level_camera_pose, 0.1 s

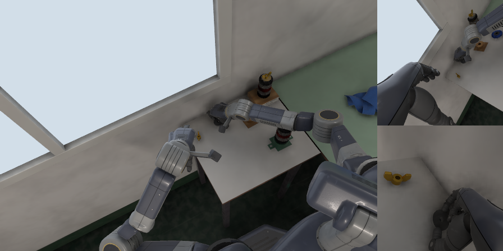R -3 1251 693, -2 100 1, -77 -2 64, 20, tips 17 22 106, 17 70 108, 6 44 69, -10 40 61, -21 40 55. L -94 908 406, 0 100 0, -7 0 -100, 96, tips 15 12 123, 21 -106 124, 4 -106 125, -13 -107 122, -28 -104 102. Base. Camera 1247, -10 87 48, 99 11 0
R499813423498600501423498564020t500500500i500500500m500500500r500500500l500500500 L477727352500600500493500400096t500500500i500500500m500500500r500500500l500500500 B500500500

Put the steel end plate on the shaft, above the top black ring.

R499812423500600500423500564005t500508498i501491497m500500497r500500498l500499499 L476727352
